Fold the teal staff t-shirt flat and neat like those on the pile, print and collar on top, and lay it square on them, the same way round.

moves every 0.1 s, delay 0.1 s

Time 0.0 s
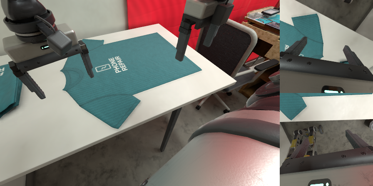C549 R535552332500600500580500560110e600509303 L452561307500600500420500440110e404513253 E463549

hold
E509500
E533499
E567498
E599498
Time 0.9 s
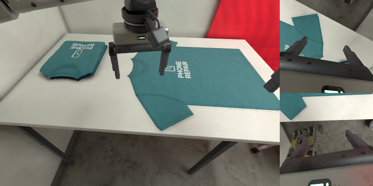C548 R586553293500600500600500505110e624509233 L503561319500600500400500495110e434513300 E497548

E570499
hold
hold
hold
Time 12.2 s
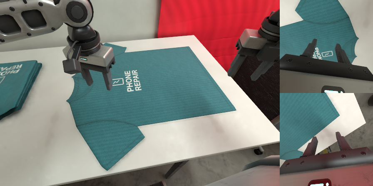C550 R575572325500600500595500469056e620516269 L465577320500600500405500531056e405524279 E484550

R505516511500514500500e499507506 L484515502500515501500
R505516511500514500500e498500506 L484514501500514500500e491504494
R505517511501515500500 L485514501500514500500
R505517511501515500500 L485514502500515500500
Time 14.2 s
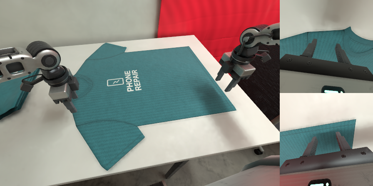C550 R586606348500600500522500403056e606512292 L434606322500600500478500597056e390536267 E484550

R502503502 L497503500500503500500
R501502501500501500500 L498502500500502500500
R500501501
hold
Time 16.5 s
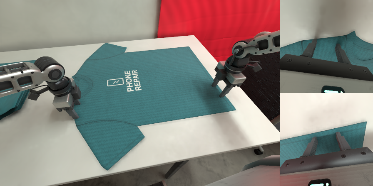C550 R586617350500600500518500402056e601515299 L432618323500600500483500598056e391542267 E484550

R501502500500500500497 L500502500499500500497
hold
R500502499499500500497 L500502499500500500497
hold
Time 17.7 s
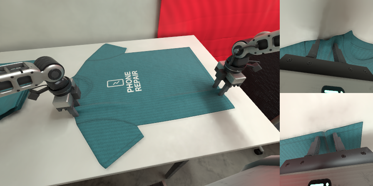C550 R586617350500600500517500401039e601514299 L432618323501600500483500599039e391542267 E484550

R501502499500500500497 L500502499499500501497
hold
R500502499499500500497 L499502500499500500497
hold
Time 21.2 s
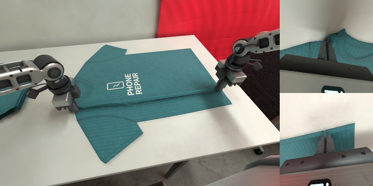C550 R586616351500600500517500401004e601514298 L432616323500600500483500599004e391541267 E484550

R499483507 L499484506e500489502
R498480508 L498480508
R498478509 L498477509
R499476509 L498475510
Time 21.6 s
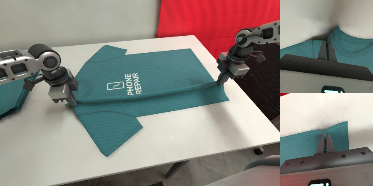C550 R586608354500600500517500401004e601511297 L431608326500600500483500599004e391538268 E484550

R499474510 L498474510
R499474510 L498474510
R498475510 L498475510
R498475510 L498475510
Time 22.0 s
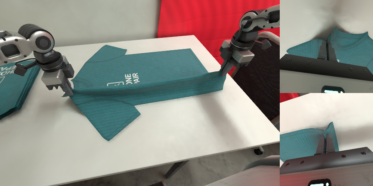C550 R585597358500600500517500401004e601508297 L430597331500600500483500599004e392533270 E484550

R499474510 L498475510
R499474510e498495499 L498474510e505485505
R499475510e495493501 L498474509
R499475510e493491503 L498474510
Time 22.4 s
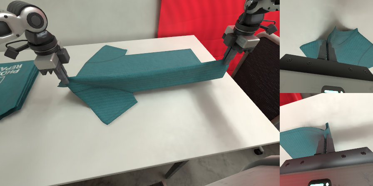C550 R585585362500600500517500401004e599504297 L429586335500600500483500599004e394528272 E484550

R498475510e493492503 L497475510
R498475510 L498475510
R498475510 L498475510
R499474510 L498474510
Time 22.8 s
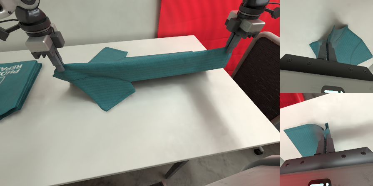C550 R584574367500600500517500401004e596501298 L429575339500600500483500599004e397523274 E484550

R499474510 L498474510
R499475510 L498475510
R498477509 L498477509
R499480508 L498480508
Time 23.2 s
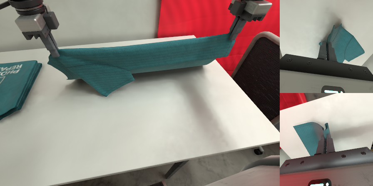C550 R583563371500600500517500401004e592498300 L428564344500600500483500599004e401518277 E484550

R499483507 L498482507
R499486506 L499486505
R500489504 L499489504
R500493503 L499492503
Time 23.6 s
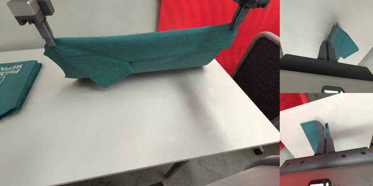C550 R583556374500600500517500401004e588497302 L427556346500600500483500599004e406514278 E484550

R500496502 L500495502
R500498501
R500499500
hold
hold
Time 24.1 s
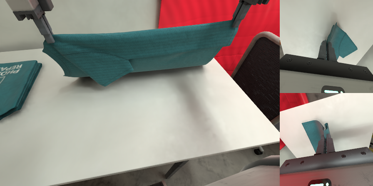C550 R583555374500600500517500401004e587497303 L427555347500600500483500599004e407513279 E484550

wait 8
R500500503502500500500 L499500503501500500500
R499501507503500500500 L498501507503500501500
R498502512505500501500 L498502512506500501500
R497503517508500501500 L497503517508500501500
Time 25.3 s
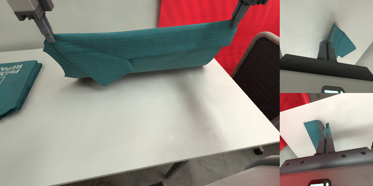C550 R582555377500600503517503401004e586497303 L427555349499600503483497598004e407514279 E484550

R497504520511500502500 L496504520511500502500
R497506521513500502500 L497506521513500503500e496500499
R498507518513500502500 L497507517513500502500
R498507512513500502500 L498506512512500502500
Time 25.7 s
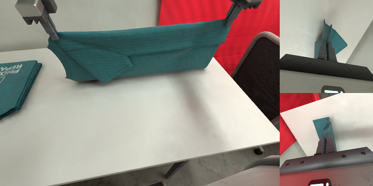C550 R581557385497598519517519403004e587498303 L425557358496598520484480597004e407514279 E484550

R500507502512500502500 L498507502511500502500
R502507493510500502500 L500508493510500502500
R503508483509500502500 L503508483509500501500
R504509477508500501500 L504509477508500501500
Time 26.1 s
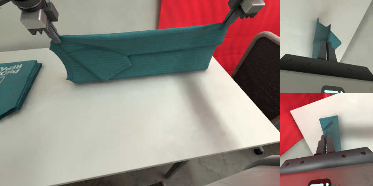C550 R581560385494593535516536408004e595498297 L425561357494593535484464592004e399516274 E484550

R505509474506500501500 L504509474506500501500
R505510474504500501500 L504510474504500501500
R504512477503500500500e522514477 L504512476503500500500
R504513479 L504513479502500500500
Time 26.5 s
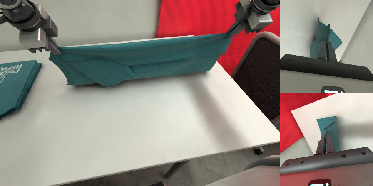C550 R583565374493590543515544411004e607500284 L427565346492590543485456589004e389518266 E484550

R504513481501500500500 L503513482
R504514483 L503514483
R503516483501500500500 L503516483501500500500e493502491
R503517483 L502517483e493503491
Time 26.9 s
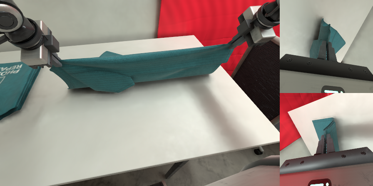C550 R584571366492589545516545412004e614507276 L429571338493589544485455588004e384521261 E484550

R503517484 L503517484
R502517484501500500500 L502517484501500501500
R502518484 L502518484
R504517484 L503517484
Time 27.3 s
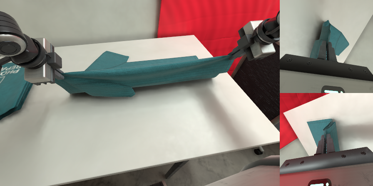C550 R585579358492588546516547413004e618512270 L430579331492588546485453587004e382523258 E484550

R504517483 L503517484
R504517483 L502517483
R503516483 L502516482
R503515482 L503515483
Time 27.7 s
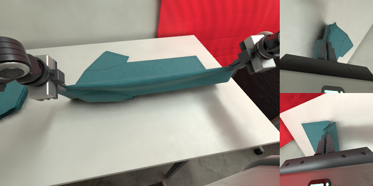C550 R587586351492588546516547413004e618507267 L431586324492588546485453587004e380526255 E484550

R504514481 L503515482
R504513481 L503513481
R504512481 L503512480
R504512480 L503512480
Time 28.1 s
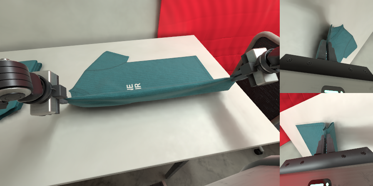C550 R588592343492588546516547413004e617502265 L433592316492588546485453587004e378530252 E484550

R503512480 L504512480
R503511480499500500500 L504512480499500500500
R504512480 L503512480e497502495
R504513480 L503512480499500500500e497502495
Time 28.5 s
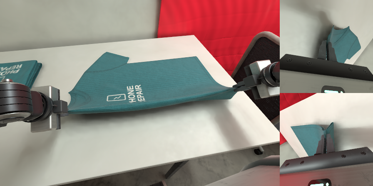C550 R590597334492589545516546413004e616499262 L434598307492589545485454588004e377533249 E484550

R504513481499500500500 L503512481499500500500e497507494
R503513481497500499500 L503514481498500500500e499508496
R503514482496501499500 L503515481496500499500
R503515482495500499500 L503515482495500499500
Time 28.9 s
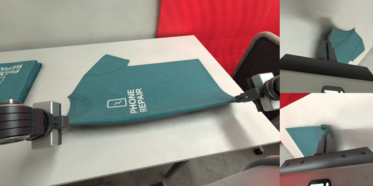C550 R591604326493590543516543411004e617500260 L436604298492590543485456589004e376535247 E484550

R504515482494500499500 L503515482494500499500
R504515482494500499500 L503515483494500499500
R503515483494500499500 L503514483493500499500
R503514485493500499500 L503513485493500499500
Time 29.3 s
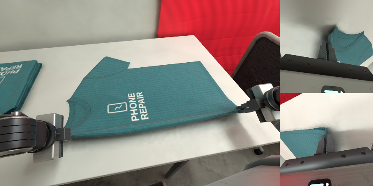C550 R593610318494594535516535408004e618501261 L437610291494594535484465592004e376538246 E484550

R503511487493500499500 L502512487494500499500
R502508490495500499500 L501509490495500499500
R501506494497500499500 L501506493
R500504496498500499500 L501504496498500500500
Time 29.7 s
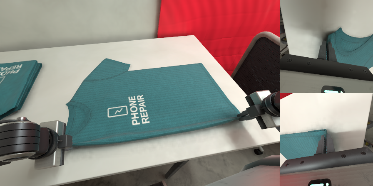C550 R594615313495596527517527405004e617502263 L438615286495596527483473595004e376540246 E484550

R500502498
hold
hold
R500501500500500500540 L499500500500500500540
R500500500500500500540 L499500500500500500540
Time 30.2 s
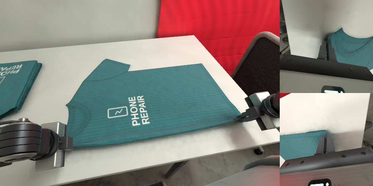C550 R594615312496597526517526405004e618503263 L438616285496597526484474595004e376541246 E484550

R500500500500500500537 L500500500500500500534
hold
hold
hold
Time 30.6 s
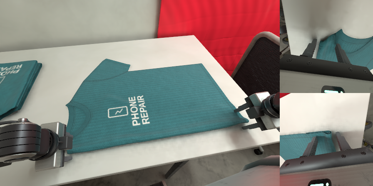C550 R594616312496597526517526405056e618503263 L438616285495597526483474595056e376541246 E484550

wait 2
Re503505494
Re505508490
Re505509490
Re504508491
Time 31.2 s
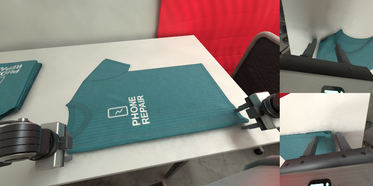C550 R594616312496597526517526405056e619505261 L438616285496597526484474595056e376541246 E484550

R500499500 L500499500
R500496499 L500496499
R500492498 L500492499
R500487498e498491492 L500487499
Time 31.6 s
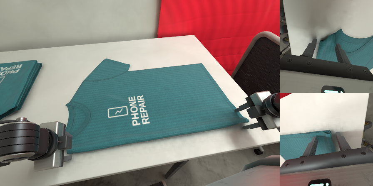C550 R594614312496597526517526405056e620506258 L438614285495597526483474595056e376540246 E484550

R500481501499500500500 L500482501499500500500
R499476505498501500500 L500476505498500500500
R498476511497500500500 L499476511497500499500
R497480517496500499500 L498479517496500499500
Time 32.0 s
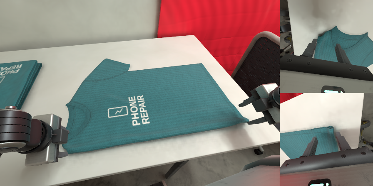C550 R593605313496597524516524404056e618501255 L438605286496597524483476596056e375536246 E484550

R496484522495500499500 L497484522495500499500e503484510
R495489525495500500500 L496489525495500499500e505487512
R495492528496500500500 L495492528496500499500
R494494531496500499500 L495494531496500499500
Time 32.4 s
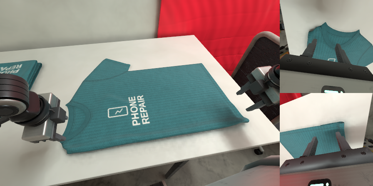C550 R591599323497599517517517403056e619504258 L436599296497599517483483597056e377530250 E484550

R494496532497500499500 L495495533497500500500
R494498533497500499500 L495496533497500500500
R495498533497500499500 L495498532497500500500
R495499532497500499500 L495500532497500499500
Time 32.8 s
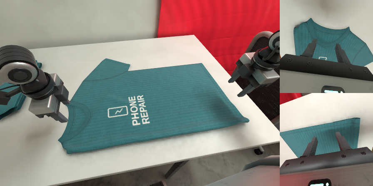C550 R589597337498599511517512402056e621519267 L434597310498599511483488598056e381529257 E484550

R495501532497500499500 L495502532497500499500
R495503531497500499500e482545528 L494502532497500500500
R494505531497500499500e478535529 L495503532497500500500
R494506531497500499500 L495505531497500499500
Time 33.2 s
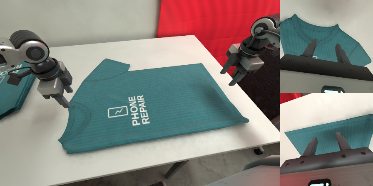C550 R587598351499600507517507402056e615542279 L432598324499600506483494598056e387530264 E484550

R494507530497500499500 L495507530498500500500
R494507529498500499500 L495508529498500500500
R495509527498500499500 L496510526498500500500
R496513524 L496512523
